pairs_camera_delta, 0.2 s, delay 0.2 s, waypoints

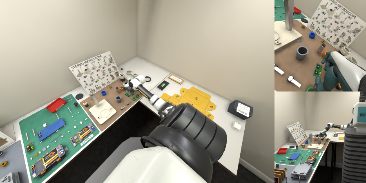R -86 17 866, -7 73 68, -79 -46 40, 29, tips 16 16 107, 16 77 108, 6 43 75, -10 40 66, -21 39 60. Base. Head -47 49. Camera 1504, 1 -65 -76

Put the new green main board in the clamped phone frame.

position x=-13 y=+1 z=+30 rotation rx=+0.4 ry=-1.5 rz=-1.9 grip=-1 thumb thumb_x=+0 thumb_y=+0 thumb_z=+0 index index_x=-1 index_y=+0 index_z=+0 middle middle_x=+0 middle_y=+0 middle_z=-1 ring ring_x=+0 ring_y=+0 ring_z=+0 little little_x=+0 little_y=+0 little_z=+0 | base forward=+0 left=+0 turn_left=+0.0
